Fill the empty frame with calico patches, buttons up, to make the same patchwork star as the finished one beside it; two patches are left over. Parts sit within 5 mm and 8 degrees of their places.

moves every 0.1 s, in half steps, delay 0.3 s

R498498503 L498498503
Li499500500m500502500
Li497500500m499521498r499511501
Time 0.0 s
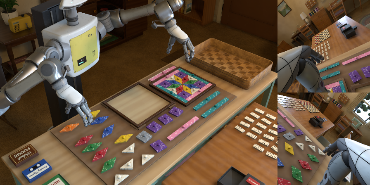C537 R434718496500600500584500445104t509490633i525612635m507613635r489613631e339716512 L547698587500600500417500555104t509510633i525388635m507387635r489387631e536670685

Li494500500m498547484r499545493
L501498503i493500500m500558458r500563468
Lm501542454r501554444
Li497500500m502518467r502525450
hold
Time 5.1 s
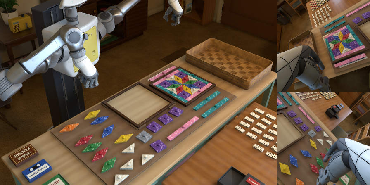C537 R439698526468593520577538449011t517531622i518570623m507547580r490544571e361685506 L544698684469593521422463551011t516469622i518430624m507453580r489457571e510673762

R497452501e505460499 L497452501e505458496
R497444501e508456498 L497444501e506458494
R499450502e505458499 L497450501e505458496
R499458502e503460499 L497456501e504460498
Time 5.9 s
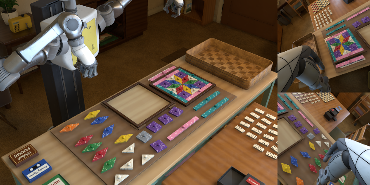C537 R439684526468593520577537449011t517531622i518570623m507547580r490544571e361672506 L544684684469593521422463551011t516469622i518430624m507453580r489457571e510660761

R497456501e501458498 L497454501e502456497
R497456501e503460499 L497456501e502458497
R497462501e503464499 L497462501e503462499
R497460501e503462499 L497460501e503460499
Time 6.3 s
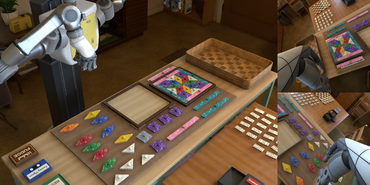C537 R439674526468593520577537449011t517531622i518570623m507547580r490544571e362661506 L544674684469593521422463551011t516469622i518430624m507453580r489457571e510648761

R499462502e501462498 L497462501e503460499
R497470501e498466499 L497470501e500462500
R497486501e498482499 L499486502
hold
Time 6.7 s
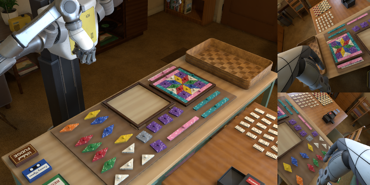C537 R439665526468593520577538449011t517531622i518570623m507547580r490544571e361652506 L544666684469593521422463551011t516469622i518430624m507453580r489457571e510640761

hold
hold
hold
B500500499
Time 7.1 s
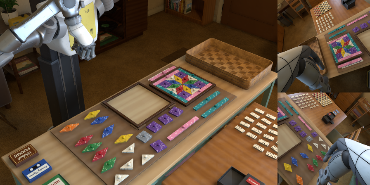C537 R439663526468593520577538449011t517531622i518570623m507547580r490544571e361650507 L544663684469593521422462551011t516469622i518430624m507453580r489457571e509637762

B500504490
B501511474
B503518456
B504522444
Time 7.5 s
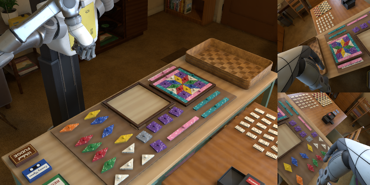C537 R439663526468593520577538449011t517531622i518570623m507547580r490544571e361650506 L544663684469593521422463551011t516469622i518430624m507453580r489457571e509637762

B503523442
B503520450
B502514466
L493496500
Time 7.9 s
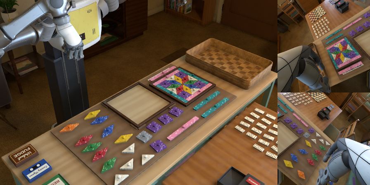C537 R425663527472593525569538438011t517531622i518570623m507547580r490544571e344650520 L552663668472593525431462562011t516469622i518430624m507453580r489457571e529637750

hold
hold
hold
hold
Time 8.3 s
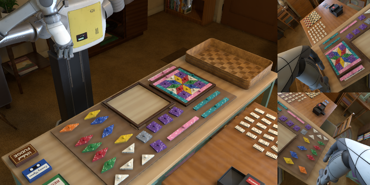C537 R419663528473593526565537434011t517531622i518570623m507547580r490544571e338650526 L555663661474593527435462566011t516469622i518430624m507453580r489457571e537637744

hold
L495516501498502499500
L490532501495504497500
L485552502493506496500
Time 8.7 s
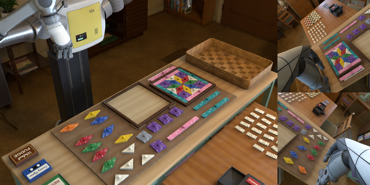C537 R419663528473593526565538434011t517531622i518570623m507547580r490544571e338650526 L554663661474593527435463566011t516469622i518430624m507453580r489457571e537637744

L483564501491506495500
L481574500490508494500
L481576500490508494500
L481576500490508494500
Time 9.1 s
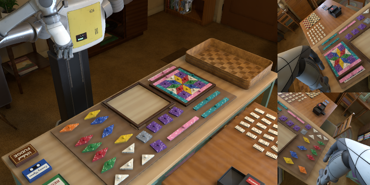C537 R419663528473593526565538434011t517531622i518570623m507547580r490544571e338650525 L552671661477594525436466569011t516469622i518430624m507453580r489457571e534637748

L481578500490508494500
L481578500489508496500
L481580500489508496500
L482580499489508496500
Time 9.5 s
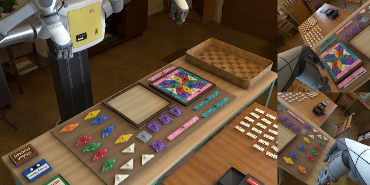C537 R419663528473593526565538434011t517531622i518570623m507547580r490544571e338650525 L549687660482596520439473575011t516469622i518430624m507453580r489457571e529637754

L481582500489508496500
L481584500489508496500
L481586500489508496500
L482586499489508496500
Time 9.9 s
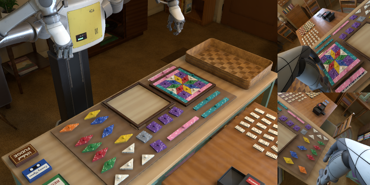C537 R419663528473593526565538434011t517531622i518570623m507547580r490544571e338650525 L546704660486598514443480580011t516469622i518430624m507453580r489457571e525636758

L484588500490510494500
L483592501489510496500
L481596500489508496500
L481600500489508496500
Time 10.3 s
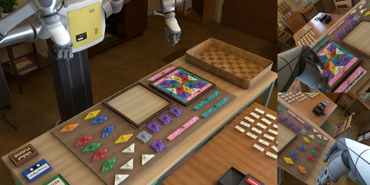C537 R419663528473593526565538434011t517531622i518570623m507547580r490544571e338650525 L542725659490599506448489585011t516469622i518430624m507453580r489457571e526638757

L482602499489508496500
L484606500490508497500
L486606501490508497500e539560470
L487590502490508497500e531554476
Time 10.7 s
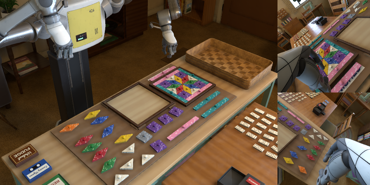C537 R419663528473593526565537434011t517531622i518570623m507547580r490544571e338650525 L539743659492600500453496588011t516469622i518430624m507453580r489457571e531644755

L492568502493506496500e520548486
L496538502
L497512501
hold
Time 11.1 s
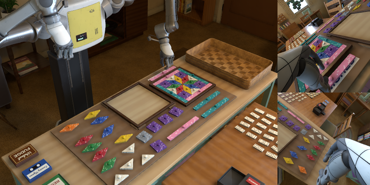C537 R419663528473593526565538434011t517531622i518570623m507547580r490544571e338650525 L537763658493600493458503591011t516469622i518430624m507453580r489457571e538655750

hold
hold
hold
L500498500
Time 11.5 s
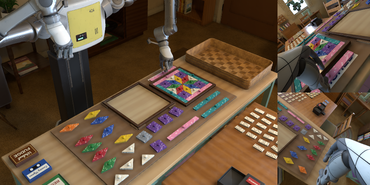C537 R419663528473593526565538434011t517531622i518570623m507547580r490544571e338650526 L537766658494600493458504591011t516469622i518430624m507453580r489457571e539659749

hold
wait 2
L496508500498500499500t500497500i500504500
L493518500t501495500i500506500
L493518500t501495500
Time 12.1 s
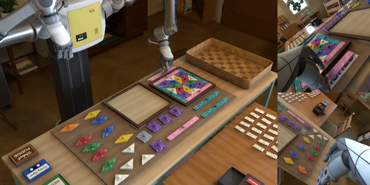C537 R419663528473593526565538434011t517531622i518570623m507547580r490544571e338650525 L537766658494600493458504591011t516469622i518430624m507453580r489457571e539659749

L496512502t501495500i501506499
Lt501495500i501506499
Lt500498500i500506500
Li500501500
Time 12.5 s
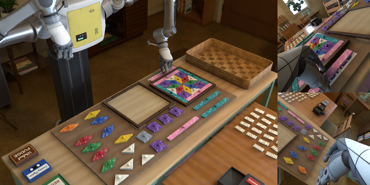C537 R419663528473593526565538434011t517531622i518570623m507547580r490544571e338650526 L536769658495600492458505591003t517464622i519436624m507453580r489457571e540662749

Lt500497499i500502498m500500498r500499498
Lm500500497r500500497
Lt501496499i501504499m500500496r500500497
Li500503500m500500497r500500497
Lm500500497
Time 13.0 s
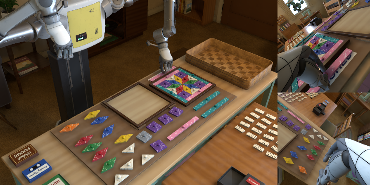C537 R419663528473593526565538434011t517531622i518570623m507547580r490544571e338650526 L536769658495600492458505591000t518462622i519438624m507453580r489457571e540662749

L499490502r500499498
L496478500
L484464488
L470458473
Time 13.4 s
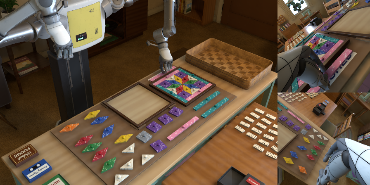C537 R419663528473593526565538434011t517531622i518570623m507547580r490544571e338650525 L536769658495600492458505591000t518462623i519439624m507453575r489456567e540662749

L451458454499500502500
L433464436
L424478429
L424492429497500501500
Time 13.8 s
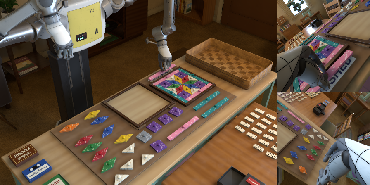C537 R419663528473593526565538434011t517531622i518570623m507547580r490544571e338650525 L532762655495600492458505591000t518461622i519439624m507453574r489456566e540660748

L423498430e540580426
L423498430
L422498428499502502500
L424500429
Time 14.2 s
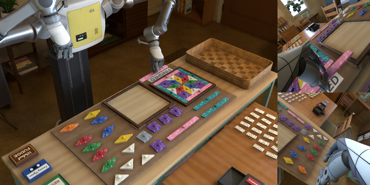C537 R419663528473593526565538434011t517531622i518570623m507547580r490544571e338650525 L519759642494599492458505591000t518461622i519439624m507453574r489456566e545670740

L423498430497500501500
L423498430497500501500
L424498429497500501500t500496499i501504498m500499499
L424500429
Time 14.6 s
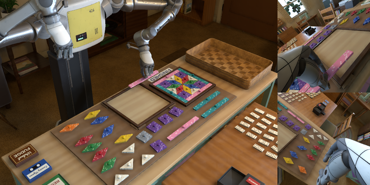C537 R419663528473593526565538434011t517531622i518570623m507547580r490544571e338650526 L501759626492599491458505591000t518461622i519439624m507453574r489456566e552693715

L428498433499500502500
L433500441
L448512455497500501500
L465522469497500501500
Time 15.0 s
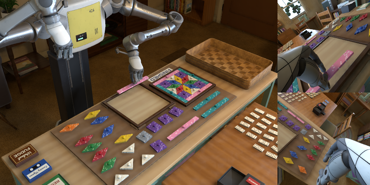C537 R419663528473593526565538434011t517531622i518570623m507547580r490544571e338650526 L488759613492599489458506591000t518461623i519439624m507452574r489456566e550706697

L485518486
hold
hold
hold
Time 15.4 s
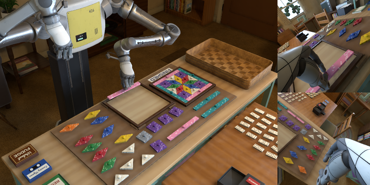C537 R418663527473593526565538434011t517531622i518570623m507547580r490544571e338650526 L477761603491599489458506591000t518461623i519439624m507452573r489456566e544716681

hold
hold
hold
L500500504
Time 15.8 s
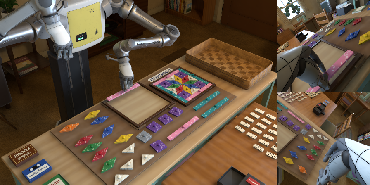C537 R419663528473593526565538434011t517531622i518570623m507547580r490544571e338650526 L476762602491599489458507591000t518461623i519439624m507452573r489456566e543716680

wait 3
L498506503501494498500
L498514503502490497500
L496514502
L499510502
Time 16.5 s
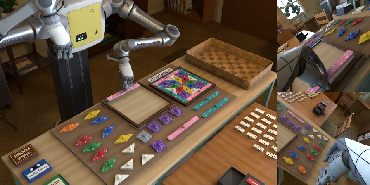C537 R419663528473593527565538434011t517531622i518570623m507547580r490544571e338650526 L476762602491599488458507590000t518461623i519439624m507452573r489456566e543717680

L501508503
L500510504
L493510500
L487508499
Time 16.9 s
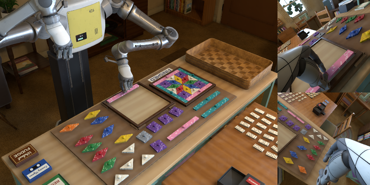C537 R418663528473593527565538434011t517531622i518570623m507547580r490544571e338650526 L476765602493599489454506589000t518461623i519439624m507452573r489456566e541719679

hold
hold
hold
Lt500497499i500503499
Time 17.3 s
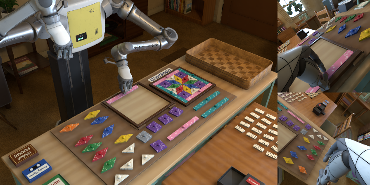C537 R419663528473593526565538434011t517531622i518570623m507547580r490544571e338650526 L475767602493599489454506589000t518461623i519439624m507452573r489456566e540721679

L499498502t500499500i500501500
L499496502t500501500i500499500
L501494503
L502484501t500502500i500498500
L508474495500498500500t499503500i499496500m500500502r500500502
L526474480t499506500i499493500r500501504
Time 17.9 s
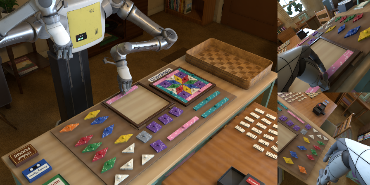C537 R419663528473593527565538434011t517531622i518570623m507547580r490544571e338650526 L474767602493599489454506589000t518462623i519439624m507452573r489456566e540721678

L545482464500496500500i499493499m500500502
L566492449501496498500t499504499m500500502r500500503
L580496436501494498500m500500502r500500502
L587498429500494500500m500500502
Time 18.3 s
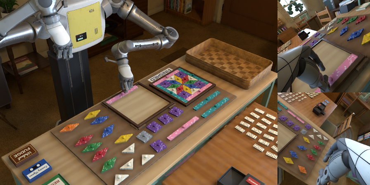C537 R418663528473593526565537434011t517531622i518570623m507547580r490544571e338650526 L479763598493599489453506588008t517467623i518432624m507452575r489457569e543717677

L589496430500494500500m500500502e511474493
L588498432500494500500m500500502
L587498429500492500500m500500502
L587498429498492499500
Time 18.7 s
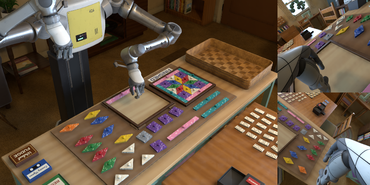C537 R419663528473593526565538434011t517531622i518570623m507547580r490544571e338650526 L494763585494599490450505586011t517469622i518430623m507452577r489457571e545711675

L587496429498494499500
L589498430498494499500m500500501
L589498430498494499500e492490463
L588498432499494497500e488496458
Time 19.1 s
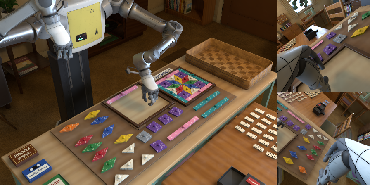C537 R419663528473593526565537434011t517531622i518570623m507547580r490544571e338650526 L514762568494599491445505584011t517469622i518430623m507453579r489457571e547705670

L586498430501494498500e486492450
L587498429498492499500
L587498429498492499500
L582500433499494497500
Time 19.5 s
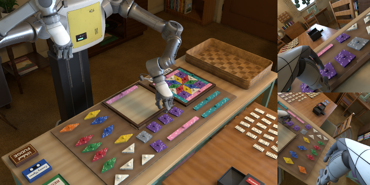C537 R419663528473593526565537434011t517531622i518570623m507547580r490544571e338650526 L530762555495600491442504582011t517469622i518430623m507453580r489457571e546703665

L576502440499494497500
L558512453499494497500
L539522470
L517520487
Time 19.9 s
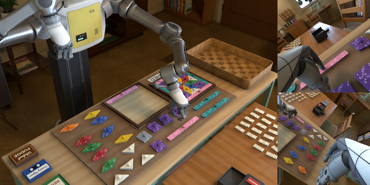C537 R419663528473593526565537434011t517531622i518570623m507547580r490544571e338650526 L547762540495600492439503579011t517469622i518430623m507453580r489457571e542699653

L504508498498498499500
L498500503
hold
hold
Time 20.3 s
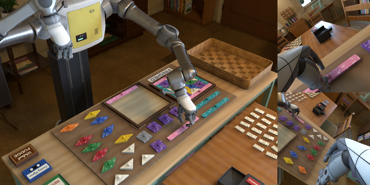C537 R419663527473593526565538434011t517531622i518570623m507547580r490544571e338650526 L554766534496600492437504577011t517469622i518430623m507453580r489457571e537699644

hold
L497498501
hold
hold
hold
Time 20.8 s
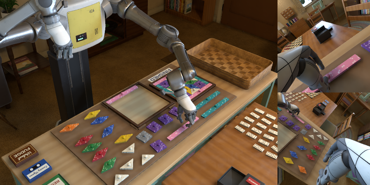C537 R419663528473593526565538434011t517531622i518570623m507547580r490544571e338650526 L554766534496600492436504577011t517469622i518430623m507453580r489457571e537700644

L500508504t500497500i500503500
L500518504t500496500i500504500
L500518504t501496500i501504500
L500510504t501496500i501505500
L500504504t501496500i501505500
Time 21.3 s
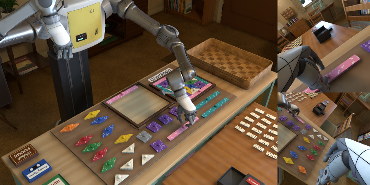C537 R419663528473593527565538434011t517531622i518570623m507547580r490544571e338650526 L554766534496600492436504577011t517468622i518430623m507453580r489457571e537700644

Lt501496500i500505500
Lt501496500i500505500
Lt500501500i500502500
Lt500498499i500502498m500500499r500500499
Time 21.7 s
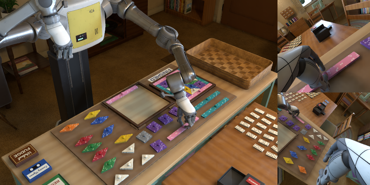C537 R419663528473593527565538434011t517531622i518570623m507547580r490544571e338650526 L554769534496600492436504577002t517463622i519436624m507453580r489457571e536701644

Lm500500497r500500497
Lt500496499i500502499m500500496
L499496502r500500497
L499486502m500500497r500499497
L497476505498500499500t500497499
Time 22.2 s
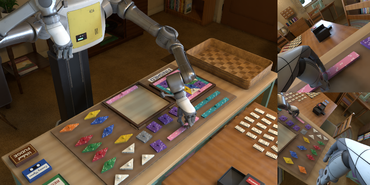C537 R419663528473593527565538434011t517531622i518570623m507547580r490544571e338650526 L554769534496600492436504577000t518462622i519439623m507453579r489457570e536701644

L486464515i501503499m500500498
L472456527e518494527
L450456545499500502500
L433464560498500503500
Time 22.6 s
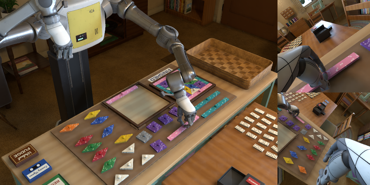C537 R419663527473593527565538434011t517531622i518570623m507547580r490544571e338650526 L554767534497600491436504577000t518461622i519438624m507453575r489456566e537700645

L425480567
L422492567498500503500
L422500567
L422498567499500502500e509518540
